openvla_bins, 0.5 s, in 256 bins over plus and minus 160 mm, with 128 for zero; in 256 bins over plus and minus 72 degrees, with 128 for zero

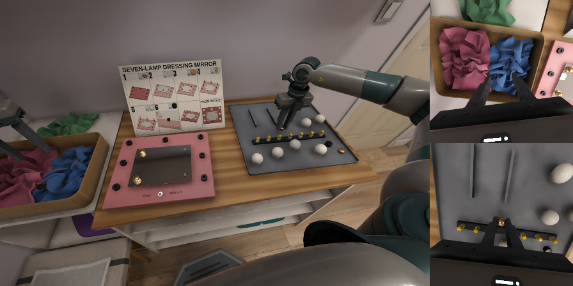R 304 -75 748, -1 65 76, 99 -9 9, 23. L -571 29 515, 0 65 76, 90 -33 29, 60. Base. Head -19 49. Camera 566, 0 -65 -76

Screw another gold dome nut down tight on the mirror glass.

76 135 90 129 115 113 0 128 128 128 128 128 128 119 128 128 128 128 128
